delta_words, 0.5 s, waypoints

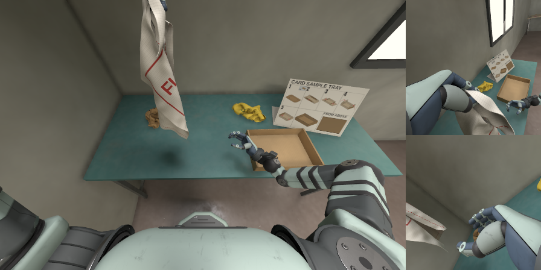R 134 513 332, -97 -25 -1, -1 1 100, 40, tips 13 13 104, 18 65 105, 3 66 105, -11 66 102. L -84 77 365, 49 83 -28, -51 1 -86, 0, tips 12 -36 103, 18 -40 105, 3 -38 105, -10 -38 103. Base. Head 0 55. Camera 1546, 0 82 57, 100 0 0

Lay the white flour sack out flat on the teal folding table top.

R right 0 tipaway 0 open 1t500500500i500500500m500500500r500500500 L near 1 tipaway 24 cw 20 tipleft 2t508463473i496526483m502513491r500500500 B500500500
